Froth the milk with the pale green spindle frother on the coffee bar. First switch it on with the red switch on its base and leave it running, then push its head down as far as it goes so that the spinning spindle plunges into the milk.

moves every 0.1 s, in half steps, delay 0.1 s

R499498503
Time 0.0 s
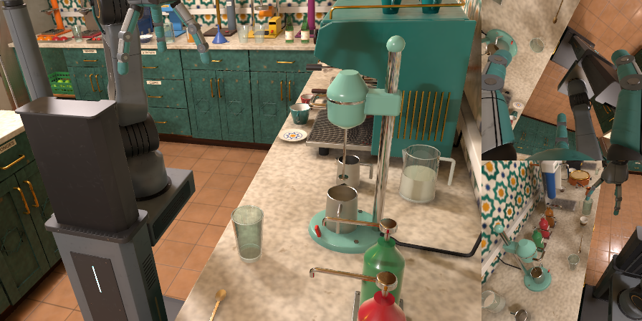C529 R461546441500600500405500532142t500418647i571541647m429541647e429527498

Rt500508503i497498502m503498502
Rt500537510i482492507m517490507
Rt500569507i462482510m536479510
Rt500590489i451476507m546473507
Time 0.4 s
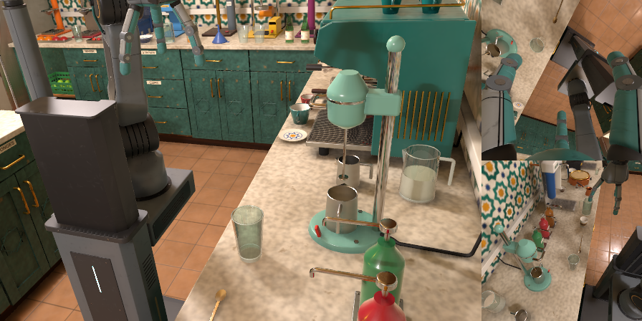C529 R461546441500600500405500532119t500440654i562537651m438536651e429527498

Rt500577476i457478502m542475502
Rt500545479i473486499m526485499
Ri493497499m506496500
Rt500505496i499499499m502499499
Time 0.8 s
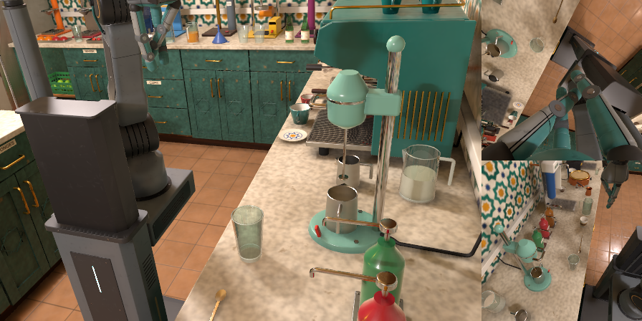C529 R461546441500600500405500532030t500527635i516514656m482510656e429527498

Rt500495503i493494491m505497492
Rt500481511i496494475m508496474
Rt500473513i502497458m501500458
Rt500478509i506501465m495503464
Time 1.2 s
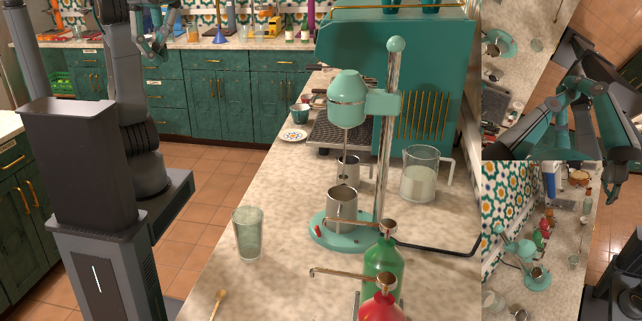C529 R461546441500600500405500532011t500520639i508506640m491504640e429527498

Rt500484507i504504475m495505476
Rt500492503i503503493m498503489
Rt500496501i503502497m498502496
R502500503i502501498
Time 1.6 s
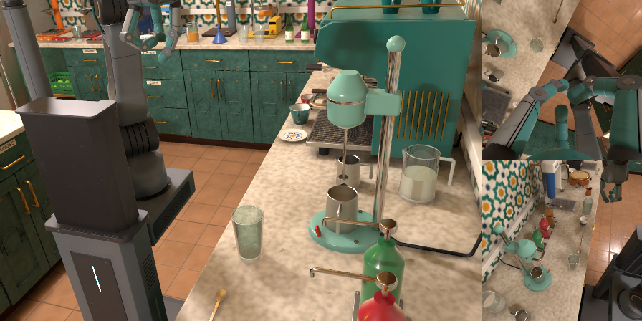C529 R461546441500600500405500532010t500503646i515509611m485509609e429527498

R506508506
R515520509501496497500
R529546515501492494500
R548574521501488490500
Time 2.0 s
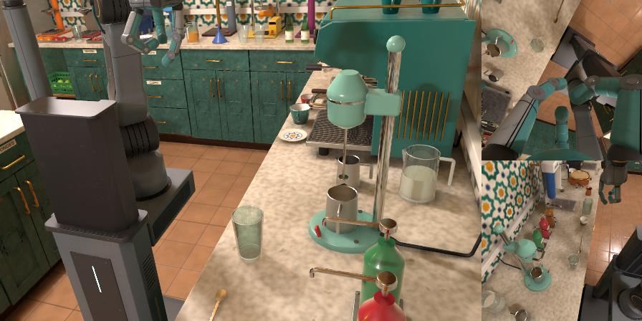C529 R462548441500600501405500531010t500500647i517510609m484509609e429526499

R564598528500488486500
R573612531501486483500
R575616534501486480500
R574618533502484482500
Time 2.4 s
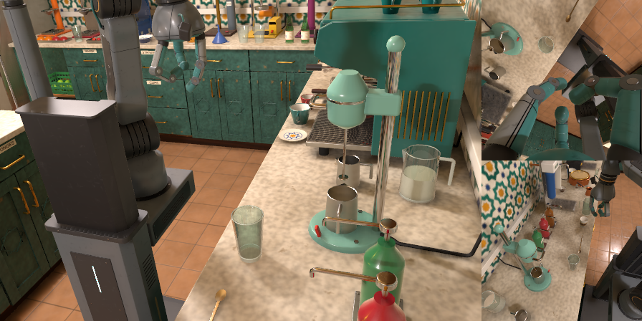C529 R472564445507600502403506523010t500500647i517510609m484509609e426525506

R574620533502484482500
R574620533501484483500
R573622531501484483500
R571622532501484483500
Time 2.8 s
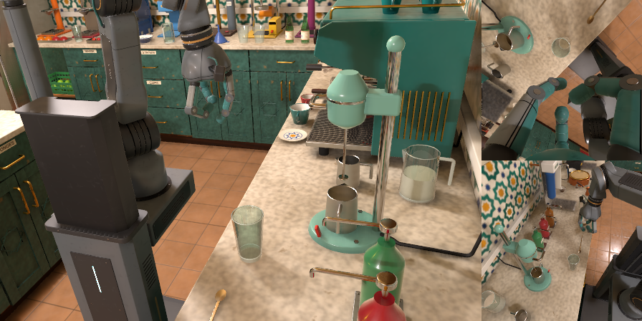C529 R484583450516599504402515515010t500500647i517510609m484509609e425524509

R571622532502484482500
R570622530502484482500
R570622530501484483500
R569624529502484484500
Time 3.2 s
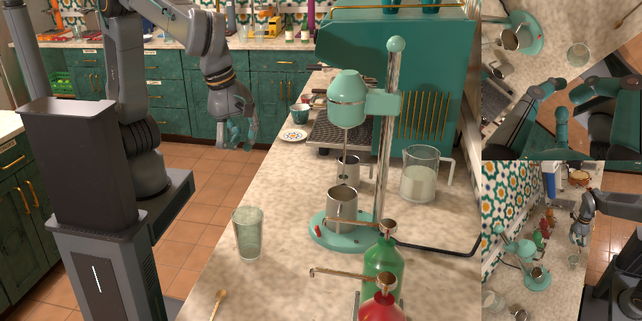C529 R496603455525597508403524507010t500500647i517510609m484509609e428525508

R569624529502484484500
R569624529502484484500
R569624529502484484500
R566626528502486484500
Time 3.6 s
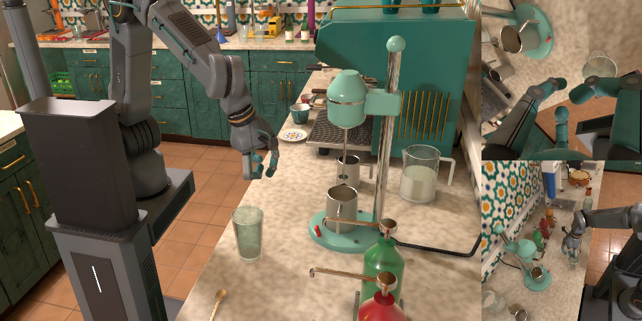C529 R507623459532594511405532499010t500500647i517510609m484509609e436527502

R565628527500486486500
R564628525500486486500
R562628526500486486500
R559626524500486486500
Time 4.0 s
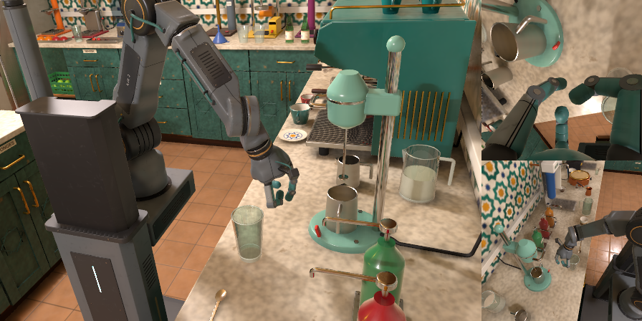C529 R518643464538591515408540492010t500500647i517510609m484509609e448533494

R549612520500488488500
R539586515499490491500
R524556511
R512528507499496496500
